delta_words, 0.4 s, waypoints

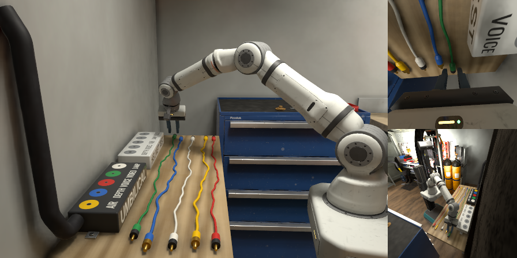R -90 333 1275, 2 89 45, -100 0 5, 24. Camera 379, 0 25 97, 100 0 0

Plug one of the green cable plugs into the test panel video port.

R down 28 away 19 tipaway 0
